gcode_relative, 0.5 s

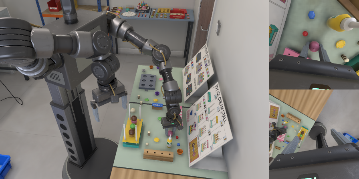R 415 -260 436, 0 0 -100, -47 -88 0, 110. L 567 92 18, 0 0 -100, -79 -62 0, 32. Base. Camera 781 -744 1019, -37 69 -62, 89 46 -2

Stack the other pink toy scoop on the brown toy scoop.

T2 G91 G1 X-16.2 Y-7.7 Z93.9 A-0.2 B0.2 C-1.0 S22.4
